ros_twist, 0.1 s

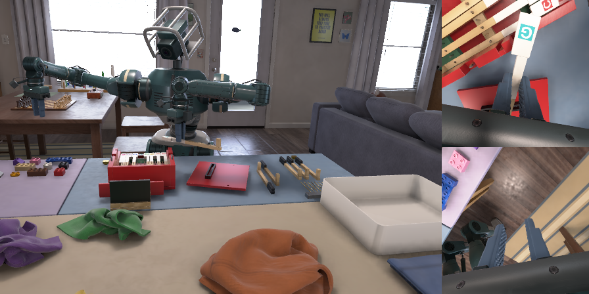R 217 -569 176, -1 0 -100, -43 -90 0, 28. L 354 68 138, 1 1 -100, -88 47 0, 12. Base. Camera 1622 259 507, -95 -2 -30, -4 100 4

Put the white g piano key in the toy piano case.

right_twist: {linear: {x: 0.000, y: 0.000, z: 0.000}, angular: {x: 0.00, y: 0.00, z: 0.00}}
right_gripper: {position: 0.028}
left_twist: {linear: {x: 0.008, y: -0.226, z: 0.026}, angular: {x: -0.03, y: -0.02, z: -1.20}}
left_gripper: {position: 0.000}
cmd_vel: {linear: {x: 0.000, y: 0.000}, angular: {z: 0.00}}
